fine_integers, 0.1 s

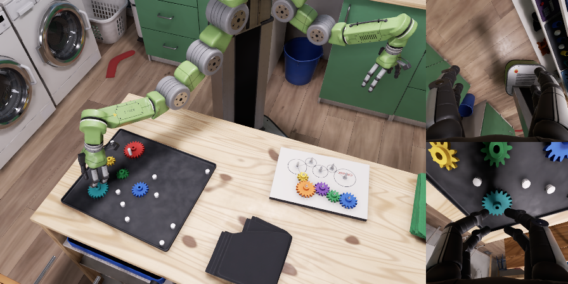R 191 -836 77, 5 -31 -95, 99 15 0, 26, tips 18 -21 146, 18 21 147, -18 20 146, -18 -21 146. L 397 349 98, 0 0 -100, 0 -100 0, 126, tips 18 74 147, 18 -74 147, -18 -74 147, -18 74 147. Base. Camera 1037 -808 1148, -55 30 -78, 52 85 -4
19149,-83593,7656,18836,21842,-3046,2555,1842,-2093,14650,1842,2062,14657,-1842,2042,14630,-1842,-2058,14645,39722,34865,9758,-31400,10,15,12610,1842,7400,14658,1842,-7408,14653,-1842,-7408,14654,-1842,7406,14654,0,0,0

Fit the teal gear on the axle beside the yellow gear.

19228,-83638,6784,18807,21762,-3147,2568,1842,-2072,14647,1842,1987,14652,-1842,2036,14628,-1842,-2065,14642,39744,34873,9743,-31406,10,4,12610,1842,7399,14658,1842,-7408,14653,-1842,-7408,14653,-1842,7406,14654,5,6,2
